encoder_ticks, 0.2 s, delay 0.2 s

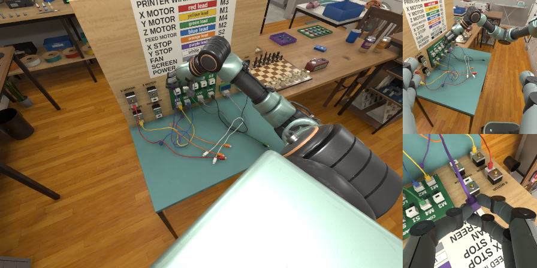R joints 17 50 119 50 -80 -35, 579 -358 342, 69 12 -71, 34 82 47, 0, tips 0 -5 143, 12 16 148, -12 1 141. L joints -15 146 117 45 66 147, 431 127 554, 0 -96 -29, -100 0 0, 126, tips 0 75 145, 12 -74 147, -12 -74 147. Torso joints 791. Base. Camera 109 -52 746, 45 -42 -78, -68 -73 0
2238,2612,3397,2613,1139,1650,0,0,-5,143,12,16,148,-12,1,141,1880,3712,3375,2555,2797,3726,126,0,75,145,12,-74,147,-12,-74,147,791,0,0,2048

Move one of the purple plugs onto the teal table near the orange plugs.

2297,2703,3432,2705,1096,1697,0,0,18,129,12,-16,132,-12,-2,139,1880,3712,3375,2555,2797,3726,126,0,75,145,12,-74,147,-12,-74,147,791,0,0,2048
